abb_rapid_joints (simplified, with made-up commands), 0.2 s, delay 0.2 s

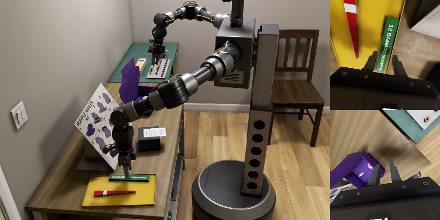R joints 100 37 -102 95 -71 3 -1, 590 -248 196, 17 14 -98, -47 -86 -20, 26. L joints 90 69 -120 67 -63 11 -78, 440 664 51, 0 0 -100, 19 -98 0, 42. Torso joints 744. Base. Camera -65 1679 1015, 26 -82 -50, -96 -27 -5
T_ROB_R: MoveAbsJ [100.1,36.8,-102.4,95.5,-71.1,3.2,-1.3], v10, fine, tool0;
T_ROB_R: g_MoveTo 25.7;
T_ROB_L: MoveAbsJ [90.3,68.6,-119.7,67.0,-62.6,11.2,-77.7], v10, fine, tool0;
T_ROB_L: g_MoveTo 42.2;
Set_torso [743.9];
Set_base [0.0,0.0,0.0];

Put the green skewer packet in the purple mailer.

T_ROB_L: MoveAbsJ [85.9,67.5,-119.8,64.6,-58.5,12.3,-78.4], v100, fine, tool0;
Set_base [-0.1,0.0,0.0];
